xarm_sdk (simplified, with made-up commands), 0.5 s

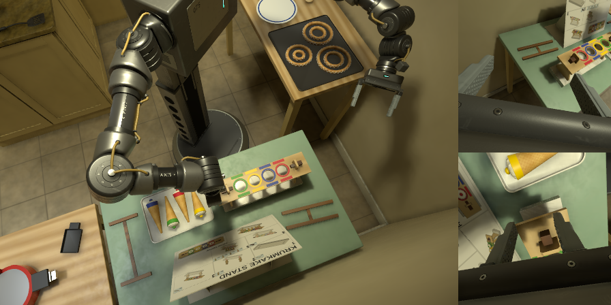R 394 -448 173, -3 0 -100, -70 71 2, 52. L 730 57 327, 16 -85 -50, -98 -19 0, 110. Base. Camera 587 -596 1149, -22 30 -93, 86 52 -3
right.set_servo_cartesian([393.6, -448.3, 173.3, 178.6, -1.3, -135.6])
right.set_gripper_position(402)
left.set_servo_cartesian([729.8, 57.0, 326.6, 179.9, -60.2, -79.2])
left.set_gripper_position(850)
base.move(0.0, 0.0, 0.0)

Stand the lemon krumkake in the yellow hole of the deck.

right.set_servo_cartesian([384.9, -481.9, 139.5, 176.2, -6.4, -157.0])
right.set_gripper_position(538)
left.set_servo_cartesian([730.2, 56.6, 326.3, 179.9, -60.1, -79.2])
